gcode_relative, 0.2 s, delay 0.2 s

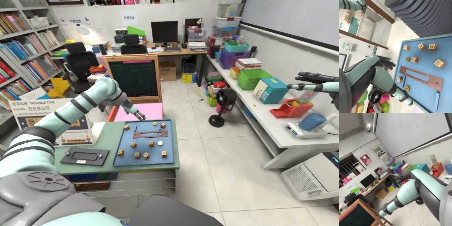R 511 -205 470, 51 85 -16, 86 -52 -2, 81, tips 13 -10 103, 18 89 104, 3 90 105. L 443 365 197, 25 13 -96, 8 99 15, 81, tips 13 10 103, 18 -89 104, 3 -90 105. Base. Camera 113 30 641, 66 26 -70, 35 -94 -3

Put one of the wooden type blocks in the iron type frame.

T2 G91 G1 X0.6 Y-0.3 Z0.0 A0.5 B-0.5 C-1.8 S80.6
